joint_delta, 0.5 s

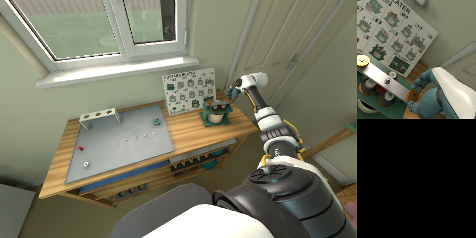R joints 24 56 73 51 -66 0, 491 -629 1035, 2 0 -100, 97 -25 2, 24, tips 16 26 124, 24 66 126, 7 64 126, -10 43 55, -22 42 51. Torso joints 441. Base. Head -25 48. Camera 63 -40 1542, 61 -28 -74, -42 -91 0

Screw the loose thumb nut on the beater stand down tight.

R500500500500500500518t499493500i500510500m500512500r500499505l500499504 B500500500
